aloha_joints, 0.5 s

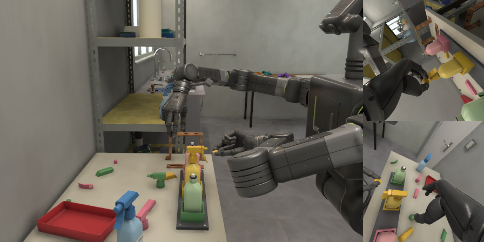R joints 95 51 -84 90 110 -66 -30, 513 -194 244, -1 0 -100, 40 92 0, 70, tips 15 8 124, 24 100 126, 6 86 125, -10 40 66, -21 39 60. L joints 74 3 -105 124 -12 -90 11, 374 -128 186, 96 9 -25, -9 100 1, 7, tips 15 -36 124, 24 -58 125, 6 -58 125, -10 -43 56, -22 -42 51. Torso joints 300. Base. Camera 481 855 564, 2 -97 -26, -100 -2 0
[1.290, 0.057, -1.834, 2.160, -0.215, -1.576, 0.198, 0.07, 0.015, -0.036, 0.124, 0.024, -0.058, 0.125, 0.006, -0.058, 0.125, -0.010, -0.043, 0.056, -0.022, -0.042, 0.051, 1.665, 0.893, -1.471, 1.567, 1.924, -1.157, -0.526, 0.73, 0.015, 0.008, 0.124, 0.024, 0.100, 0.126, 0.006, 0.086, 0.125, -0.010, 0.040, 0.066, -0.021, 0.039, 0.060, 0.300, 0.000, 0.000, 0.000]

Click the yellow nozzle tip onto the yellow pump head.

[1.269, -0.001, -1.947, 2.034, -0.484, -1.508, 0.159, 0.00, 0.016, -0.053, 0.118, 0.022, -0.049, 0.121, 0.006, -0.049, 0.121, -0.010, -0.043, 0.055, -0.022, -0.042, 0.051, 1.556, 0.760, -1.456, 1.443, 2.059, -1.271, -1.005, 0.62, 0.015, 0.015, 0.124, 0.024, 0.104, 0.124, 0.006, 0.076, 0.125, -0.010, 0.040, 0.065, -0.021, 0.039, 0.060, 0.298, 0.000, 0.000, 0.000]
